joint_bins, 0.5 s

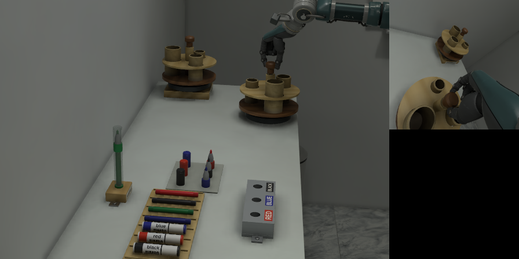R joints 78 86 -75 83 -118 64 -133, 507 -615 179, 1 -1 -100, 71 -71 1, 14, tips 10 28 125, 21 69 126, 6 45 70, -10 42 62, -21 40 56. Torso joints 717. Base. Camera 496 1391 723, 12 -92 -36, -99 -13 2

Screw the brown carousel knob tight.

128 128 128 128 128 128 128 55 126 109 132 124 148 132 128 128 128 128 128 128 128 128 128 128 128 128 128
